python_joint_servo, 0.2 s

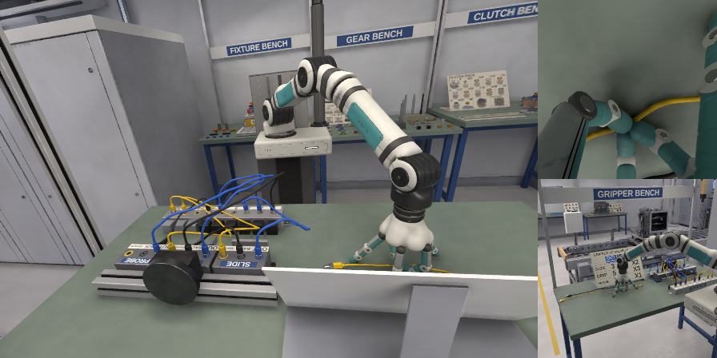R joints -27 61 62 0 57 20, 676 310 2, 0 0 -100, 99 11 0, 1, tips 0 -7 134, 103 -33 138, 6 7 135, -6 6 134, -104 -33 137. Torso joints 659. Base. Camera 1152 87 473, -90 -14 -41, -10 99 -11
arm.servo_j([-0.466, 1.064, 1.083, 0.000, 0.994, 0.356])
arm.gripper.move(0.001)
arm.move_thumb(0.000, -0.007, 0.134)
arm.move_index(0.103, -0.033, 0.138)
arm.move_middle(0.006, 0.007, 0.135)
arm.move_ring(-0.006, 0.006, 0.134)
arm.move_little(-0.104, -0.033, 0.137)
torso.move(0.659)
base.move(0.000, 0.000, 0.000)

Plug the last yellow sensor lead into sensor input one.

arm.servo_j([-0.508, 1.061, 1.102, 0.000, 0.981, 0.363])
arm.gripper.move(0.000)
arm.move_thumb(0.000, 0.004, 0.126)
arm.move_index(0.100, -0.033, 0.140)
arm.move_middle(-0.001, -0.001, 0.127)
arm.move_ring(0.002, -0.001, 0.127)
arm.move_little(-0.101, -0.033, 0.139)
